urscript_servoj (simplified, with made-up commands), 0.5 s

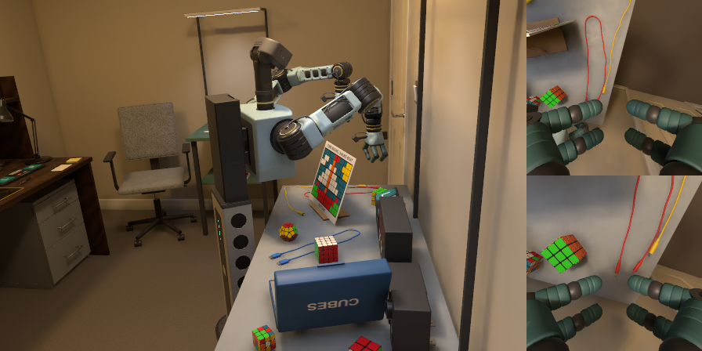R joints 118 0 -127 75 -53 66 157, 506 14 140, 4 -1 -100, 16 99 0, 25, tips 19 -20 109, 19 21 109, -19 21 109, -19 -21 109. L joints 123 44 -102 103 -65 96 133, 442 169 283, 0 0 -100, 25 97 0, 23, tips 19 20 109, 19 -20 109, -19 -19 109, -19 20 109. Torso joints 640. Base. Camera -398 -1493 701, 26 91 -32, 95 -30 -8
right: servoj([2.0588, 0.0031, -2.2092, 1.3080, -0.9220, 1.1605, 2.7413])
right: rq_move(198)
right: set_thumb([0.019, -0.020, 0.109])
right: set_index([0.019, 0.021, 0.109])
right: set_middle([-0.019, 0.021, 0.109])
right: set_ring([-0.019, -0.021, 0.109])
left: servoj([2.1524, 0.7704, -1.7888, 1.7894, -1.1271, 1.6745, 2.3166])
left: rq_move(202)
left: set_thumb([0.019, 0.020, 0.109])
left: set_index([0.019, -0.020, 0.109])
left: set_middle([-0.019, -0.019, 0.109])
left: set_ring([-0.019, 0.020, 0.109])
set_torso([0.640])
set_base([0.000, 0.000, 0.0000])

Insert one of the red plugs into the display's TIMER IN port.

right: servoj([1.8796, -0.0940, -2.3060, 1.2357, -1.0008, 1.0040, 2.8120])
right: rq_move(203)
right: set_thumb([0.019, -0.020, 0.110])
right: set_index([0.019, 0.020, 0.109])
right: set_middle([-0.019, 0.020, 0.109])
right: set_ring([-0.019, -0.020, 0.109])
left: set_thumb([0.019, 0.019, 0.109])
left: set_middle([-0.019, -0.020, 0.110])
set_base([0.000, 0.000, 0.0002])
